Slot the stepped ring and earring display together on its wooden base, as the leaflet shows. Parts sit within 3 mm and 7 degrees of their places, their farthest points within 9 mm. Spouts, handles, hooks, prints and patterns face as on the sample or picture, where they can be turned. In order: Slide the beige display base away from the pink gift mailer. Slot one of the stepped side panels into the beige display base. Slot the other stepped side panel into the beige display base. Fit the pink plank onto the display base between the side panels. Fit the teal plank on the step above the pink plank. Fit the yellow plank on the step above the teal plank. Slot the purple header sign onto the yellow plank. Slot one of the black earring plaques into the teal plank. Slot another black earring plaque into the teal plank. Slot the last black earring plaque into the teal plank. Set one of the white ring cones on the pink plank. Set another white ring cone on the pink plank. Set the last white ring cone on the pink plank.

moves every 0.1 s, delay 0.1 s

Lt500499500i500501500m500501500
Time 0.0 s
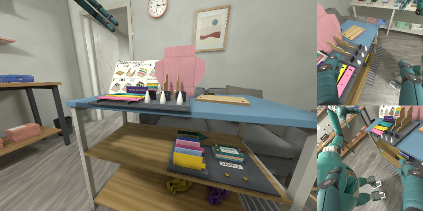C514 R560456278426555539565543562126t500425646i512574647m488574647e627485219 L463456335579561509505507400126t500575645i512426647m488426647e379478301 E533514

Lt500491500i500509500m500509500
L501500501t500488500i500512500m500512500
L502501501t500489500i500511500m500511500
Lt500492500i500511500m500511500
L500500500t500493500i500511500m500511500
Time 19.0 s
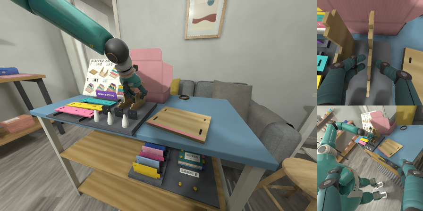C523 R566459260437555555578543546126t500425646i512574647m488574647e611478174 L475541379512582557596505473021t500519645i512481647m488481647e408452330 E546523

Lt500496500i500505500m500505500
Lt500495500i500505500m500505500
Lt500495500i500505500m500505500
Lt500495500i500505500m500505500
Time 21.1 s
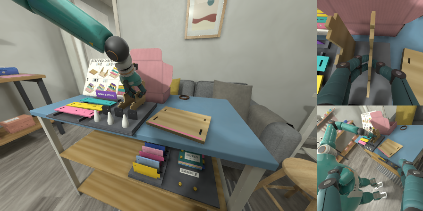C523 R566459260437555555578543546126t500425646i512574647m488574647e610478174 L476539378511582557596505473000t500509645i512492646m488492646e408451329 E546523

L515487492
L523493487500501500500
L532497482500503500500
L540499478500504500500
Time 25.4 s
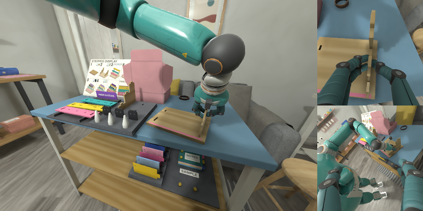C523 R566460260437555555578543546126t500425646i512574647m488574647e610479174 L545545340525580554588504453000t500508644i512492646m488491646e469469339 E546523

hold
hold
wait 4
L498512501
L498510501499500501500
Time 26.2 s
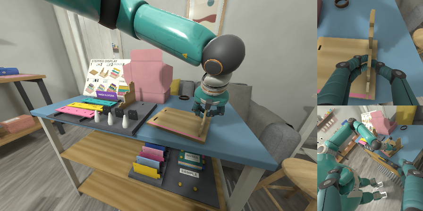C523 R566460260437555555578543546126t500425646i512574647m488574647e611478174 L545545340525580554588504453000t500508644i512491646m488491646e469469339 E546523

L499507501
L500504501500500500500
L500502500
L500501501
hold
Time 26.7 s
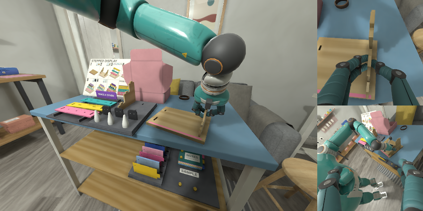C523 R566459260437555555578543546126t500425646i512574647m488574647e610478174 L545544339525580555588505453000t500508644i512491647m488491647e469468339 E546523

hold
L500502500
Lt500484492i500514494m500514494
Lt500494498i500505498m500505498
Lt500501500i500499500m500499500
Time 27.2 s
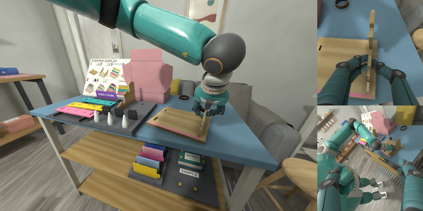C523 R566459260437555555578543546126t500425646i512574647m488574647e610478174 L545544339525580554588504453002t500509645i512490647m488490647e469468339 E546523

Lt500502500i500498500m500498500
Lt500503500i500497500m500497500
Lt500504500i500496500m500496500
Lt500509500i500492499m500493499
Lt500507501i500494500m500494500
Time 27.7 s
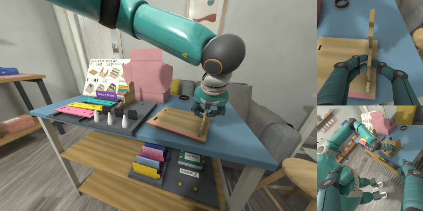C523 R566459260437555555578543546126t500425646i512574647m488574647e610478174 L545545339525580554588504453009t500513645i512487647m488487647e469469339 E546523

Li500496500m500496500
hold
Lt500501500
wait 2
L500492500
L500482500e498486501
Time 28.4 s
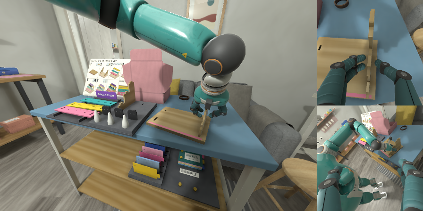C523 R566459260437555555578543546126t500425646i512574647m488574647e610478174 L545545339525580554588504453020t500519645i512482647m488482647e469469339 E546523

L500469501499500500500e496478501
L498461501497499502500
L493455505494498504500
L486457508490498505500
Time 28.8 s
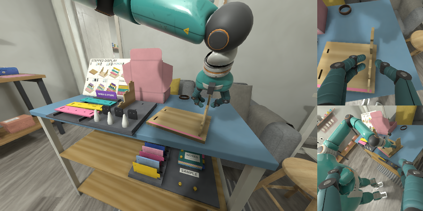C523 R566459260437555555578543546126t500425646i512574647m488574647e611478174 L545532340524581553588504453020t500519645i512482647m488482647e467460339 E546523

L475466514487497507500
L466476520485496508500
L458488524486496508500
L452496526488497507500
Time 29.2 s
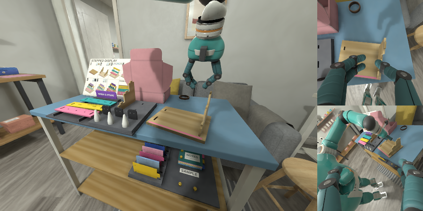C523 R566459260437555555578543546126t500425646i512574647m488574647e611478174 L534517345514591538590505456020t500519645i512482647m488482647e454451340 E546523

L450500527493497506500e458495497
L449501526497496504500e458494494
L449504525499496502500
L449507525501496501500
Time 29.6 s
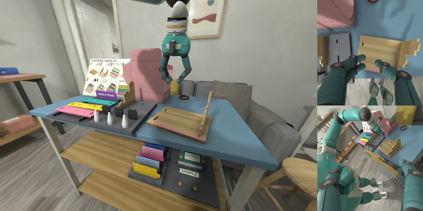C523 R566459260437555555578543546126t500425646i512574647m488574647e610478174 L513516356505596528591507460020t500520645i512482647m488482647e436449338 E546523

L450507526504497500500
L450507525508497498500
L450510524512496495500
L450511524515496493500
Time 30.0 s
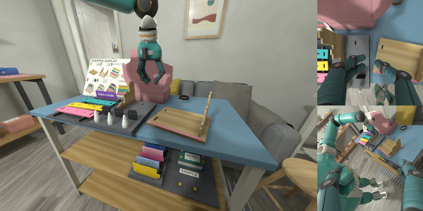C523 R566460260437555555578543546126t500425646i512574647m488574647e610478174 L491519368504594534593508465020t500520645i512482647m488482647e417448333 E546523

L450511523515497493500
L452511522513497494500
L459510520509498496500
L468509516505499498500
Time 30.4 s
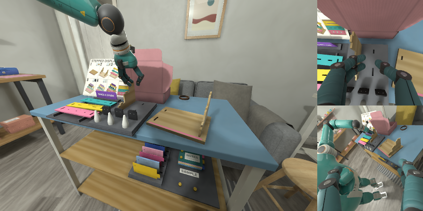C523 R566459260437555555578543546126t500425646i512574647m488574647e610478174 L470524378511584553596506472020t500519645i512482647m488482647e399446322 E546523

L480511510
L490513505
L496509502
hold
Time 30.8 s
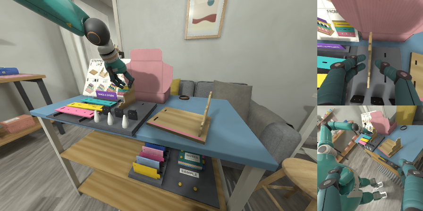C523 R566460260437555555578543546126t500425646i512574647m488574647e610478174 L460529383512582557596505473020t500519645i512482647m488482647e395445318 E546523

hold
hold
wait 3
L500506500
L500514500
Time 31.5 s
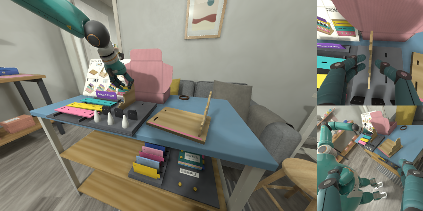C523 R566459260437555555578543546126t500425646i512574647m488574647e610478174 L460529383512582557596505473020t500519645i512482647m488482647e396445318 E546523

L500521500
L500524500
L500521500
L500516500
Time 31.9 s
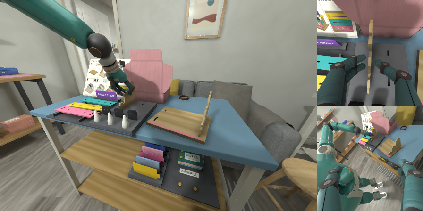C523 R566460260437555555578543546126t500425646i512574647m488574647e610478174 L460539383511582556596505473020t500519645i512482647m488482647e398448321 E546523

L500509500
hold
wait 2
Lt500495500i500505500m500505500
hold
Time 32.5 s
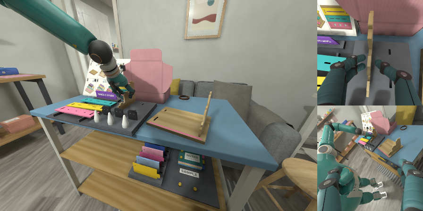C523 R566460260437555555578543546126t500425646i512574647m488574647e610478174 L460542384512582557596505473020t500519645i512482647m488482647e400449323 E546523

Lt500495500i500505500m500505500
Lt500495500i500506500m500506500
Lt500495500i500505500m500505500
Lt500495500i500506500m500506500
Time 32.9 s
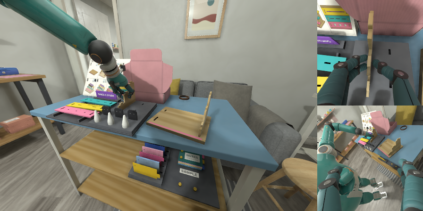C523 R566460260437555555578543546126t500425646i512574647m488574647e610478174 L460542384512582556596505473008t500513645i512488647m488488647e400449323 E546523

Lt500495500i500506500m500506500
Lt500496498i500503498m500504498
Lt500488494i500509495m500510495
L500501500t500480489i500515492m500515492
Lt500478487i500517491m500517491
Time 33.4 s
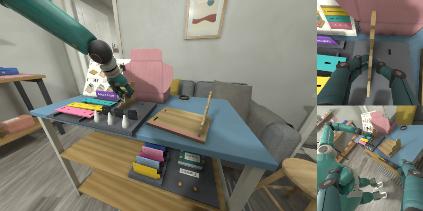C523 R566460260437555555578543546126t500425646i512574647m488574647e610478174 L460542384512582556596505473002t500511645i512491647m488491647e399449323 E546523

Lt500478488i500517492
Lm500517491
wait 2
L500495500
L501489499
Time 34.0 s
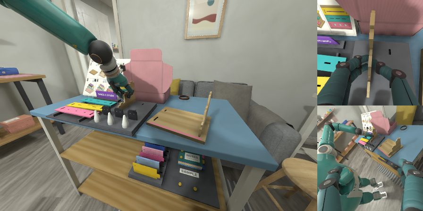C523 R566460260437555555578543546126t500425646i512574647m488574647e610478174 L460542384512582557596505473000t500509645i512492646m488492646e400449323 E546523

L504484498
L508483496
L517487493500501500500
L526494489499503500500
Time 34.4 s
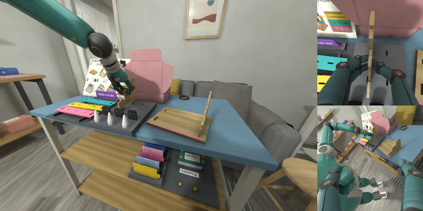C523 R566459260437555555578543546126t500425646i512574647m488574647e610478174 L462536383512582557596505473000t500509645i512492646m488492646e398448322 E546523

L537498484500506500500
L544500480500507500500
Re500500501 L548500478500508500500e526507518
L549500478500508500500e529506519
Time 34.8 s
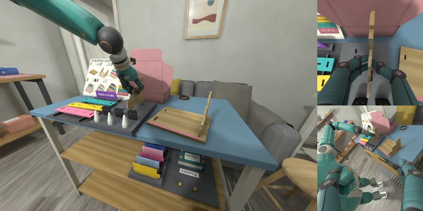C523 R566460260437555555578543546126t500425646i512574647m488574647e610478174 L476534376516582555594505466000t500509645i512492646m488492646e404450326 E546523

L547499480500508500500e529508517
L542501481500507500500e527507515
L534501485500505499500
L525504488500503500500
